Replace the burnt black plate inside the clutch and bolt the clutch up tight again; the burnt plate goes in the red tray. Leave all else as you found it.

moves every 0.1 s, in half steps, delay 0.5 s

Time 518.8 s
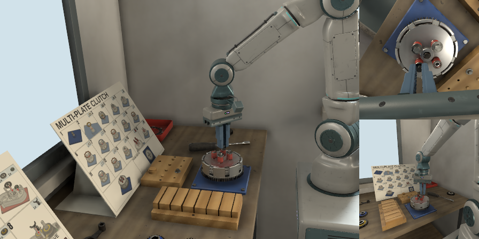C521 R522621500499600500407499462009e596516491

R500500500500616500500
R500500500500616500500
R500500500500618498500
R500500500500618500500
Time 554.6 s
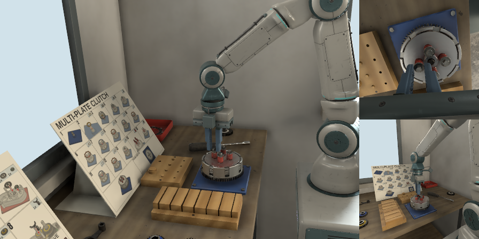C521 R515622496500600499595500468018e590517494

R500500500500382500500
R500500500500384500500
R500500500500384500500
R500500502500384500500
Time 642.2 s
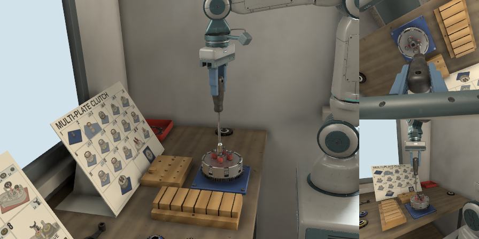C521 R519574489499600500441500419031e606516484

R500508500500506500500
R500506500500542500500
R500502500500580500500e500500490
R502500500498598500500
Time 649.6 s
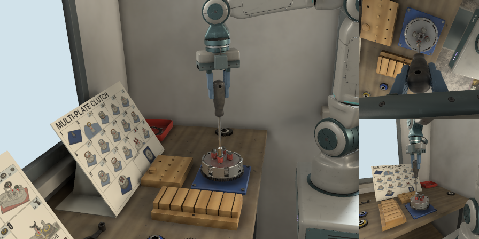C521 R519578489501600499599500513032e605516477

R500486500
R500488500
R500488502500492500500
R500492504500456500500
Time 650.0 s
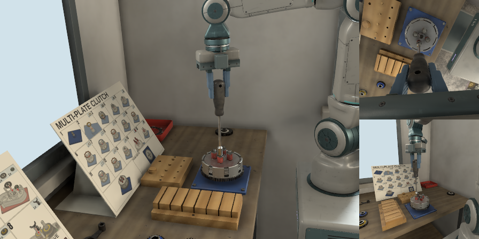C521 R519577489501600499598500519032e605516477

R502496506500418500500
R504500510500402500500
R506500514500398500500
R506500520500398500500
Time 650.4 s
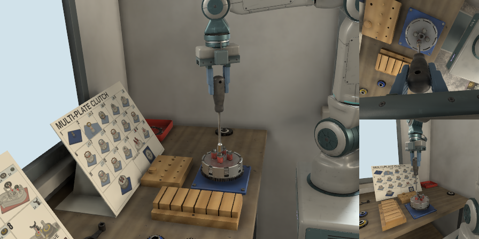C521 R519574489501600499598499519032e605516477

R508500524500398500500
R510500524500396500500
R510500524500396500500
R508500522500396500500
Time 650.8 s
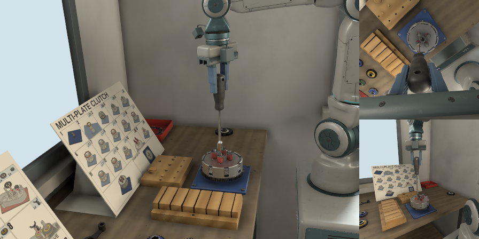C521 R519574490501600500571499571032e606516479

R508500520498396500500
R508500514498396500500
R506502510500398500500
R502502504500398502500
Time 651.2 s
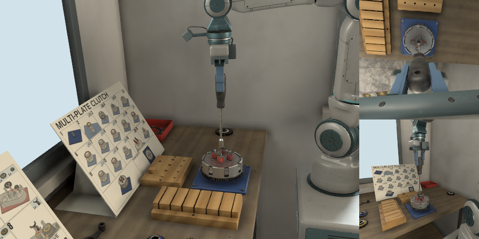C521 R521574495500600500501500600032e607516480

R500502502498404502500
R500500500500438500500
R500500500
hold
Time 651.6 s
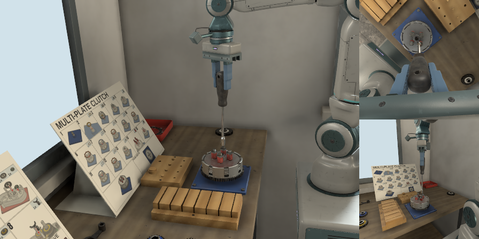C521 R523574499500600500431500572032e608516481

hold
R500500506
R500502510
R500502508
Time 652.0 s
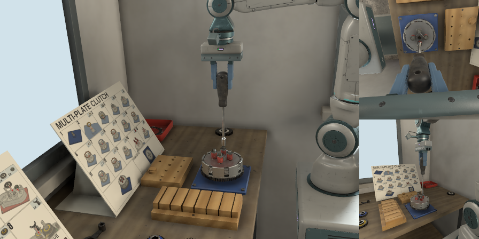C521 R523574499500600500403500525032e609516482

R500500504
hold
hold
R500500500498502500500
R500500500498508500500
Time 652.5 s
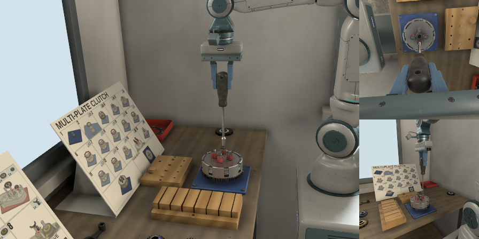C521 R523575500500600500403500525032e608516482

R500504500500510500500
R500508500
R500510500
R500510500
R500508498500510500500
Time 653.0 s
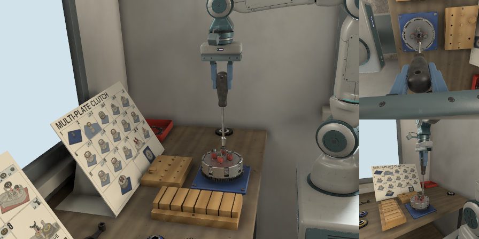C521 R523575501500600500403500525032e608516482

R500504498500526500500e498500492
R500500498498538500500
R498498498498542500500
R498498498498542502500
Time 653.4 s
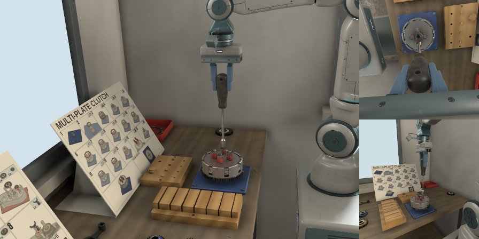C521 R523576501500600500405500530032e608516482

R498498498498542502500
R498498496498542502500
R498498496498544502500
R498498498498534502500
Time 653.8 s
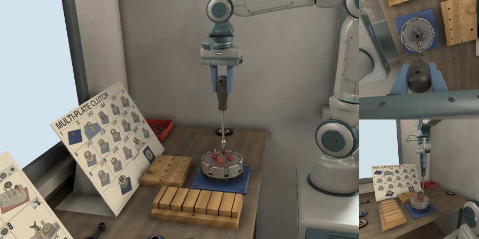C521 R523578501500600500411500545032e608516481

hold
hold
R500498498498500502500
hold
